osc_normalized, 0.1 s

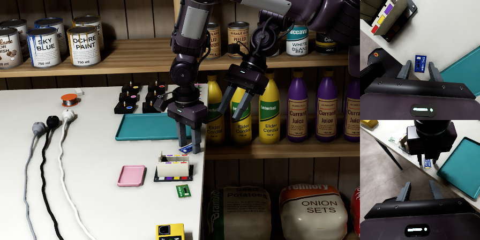R 412 188 81, 12 63 -77, 98 -19 0, 48. L 467 292 12, 0 0 -100, 98 -19 0, 46. Camera -422 1309 704, 61 -68 -42, -76 -65 -6

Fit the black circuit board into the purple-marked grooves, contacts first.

[0.000, 0.000, 0.000, 0.000, 0.000, 0.000, 0.13, 0.001, 0.002, 0.022, 0.000, 0.000, 0.000, 0.17]
